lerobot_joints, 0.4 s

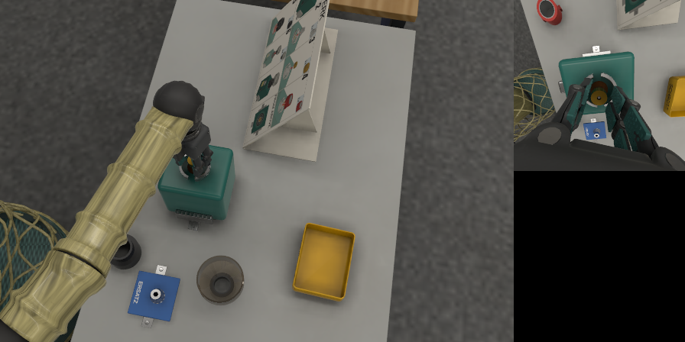R joints 118 16 70 89 118 80 12, 749 93 211, 0 0 -100, 81 -58 0, 35. Torso joints 466. Camera 868 -387 1275, 1 39 -92, 100 -3 0
{"j1.pos": 118.3, "j2.pos": 15.8, "j3.pos": 70.3, "j4.pos": 89.0, "j5.pos": 117.6, "j6.pos": 80.1, "j7.pos": 11.7, "grip.pos": 31, "t1.pos": 466.3}

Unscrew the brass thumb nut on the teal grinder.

{"j1.pos": 123.3, "j2.pos": 13.6, "j3.pos": 63.4, "j4.pos": 88.8, "j5.pos": 123.5, "j6.pos": 75.6, "j7.pos": 57.6, "grip.pos": 31, "t1.pos": 466.3}
